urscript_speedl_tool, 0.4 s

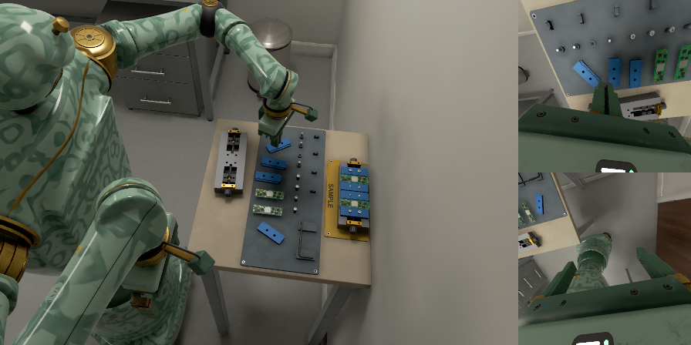R -148 649 229, 0 100 0, -13 0 -99, 110. L 54 871 677, 2 100 1, -49 1 -87, 3. Base. Camera 1804, 1 83 55, 100 -1 0

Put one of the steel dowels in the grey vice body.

speedl(in_tool([0.000, 0.000, 0.000, 0.00, 0.00, 0.00]), a=5) # right
rq_move(0) # right
speedl(in_tool([-0.168, 0.116, 0.004, 0.00, 0.00, 0.00]), a=5) # left
rq_move(255) # left
set_base([0.000, 0.000, 0.000])
